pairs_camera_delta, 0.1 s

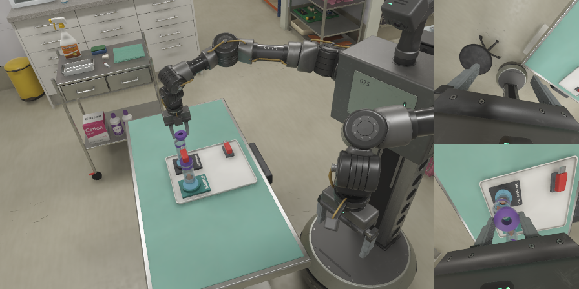R -157 -47 1520, 10 75 66, 96 -25 14, 51. L 286 205 814, 9 75 66, -59 -49 64, 110. Base. Camera 1154, -9 -75 -66

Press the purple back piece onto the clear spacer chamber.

R: position x=-11 y=+4 z=+8 rotation rx=+0.2 ry=-0.3 rz=+0.2 grip=-10 | L: position x=+0 y=+0 z=+0 | base forward=+0 left=+0 turn_left=+0.0
